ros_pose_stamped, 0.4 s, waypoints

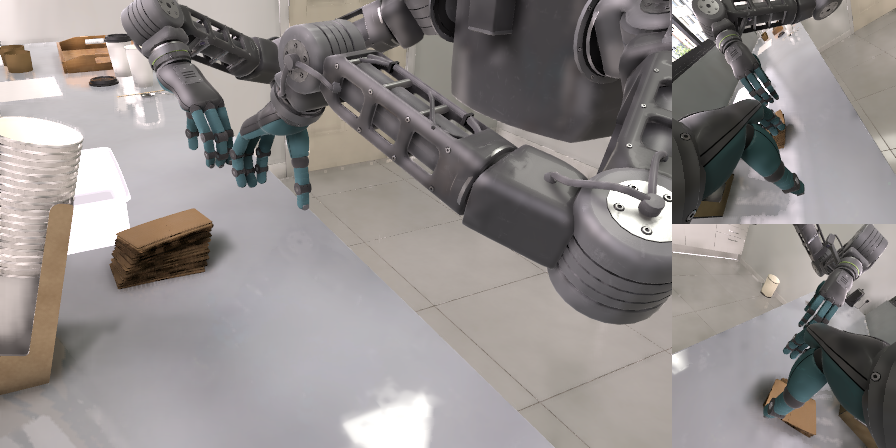R 492 -185 157, -1 1 -100, -31 95 1, 86, tips 15 -3 124, 21 97 125, 4 97 125, -12 97 122. L 439 14 160, 1 -2 -100, -32 95 -2, 86, tips 15 4 125, 21 -97 125, 4 -96 126, -12 -98 122. Base. Camera 663 710 472, -36 -82 -45, -91 40 0
right_pose: {position: {x: 0.4922, y: -0.1854, z: 0.1568}, orientation: {x: 0.157, y: -0.988, z: -0.007, w: 0.002}}
right_gripper: {position: 0.0855}
right_thumb: {thumb_x: 0.0150, thumb_y: -0.0034, thumb_z: 0.1244}
right_index: {index_x: 0.0207, index_y: 0.0974, index_z: 0.1253}
right_middle: {middle_x: 0.0042, middle_y: 0.0968, middle_z: 0.1252}
right_ring: {ring_x: -0.0125, ring_y: 0.0972, ring_z: 0.1218}
left_pose: {position: {x: 0.4395, y: 0.0138, z: 0.1600}, orientation: {x: -0.161, y: 0.987, z: -0.012, w: 0.002}}
left_gripper: {position: 0.0857}
left_thumb: {thumb_x: 0.0145, thumb_y: 0.0039, thumb_z: 0.1248}
left_index: {index_x: 0.0210, index_y: -0.0972, index_z: 0.1253}
left_middle: {middle_x: 0.0041, middle_y: -0.0964, middle_z: 0.1255}
left_ring: {ring_x: -0.0125, ring_y: -0.0976, ring_z: 0.1219}
base: {forward: 0.0000, left: 0.0000, turn_left: 0.000}

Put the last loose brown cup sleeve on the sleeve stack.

finished: true
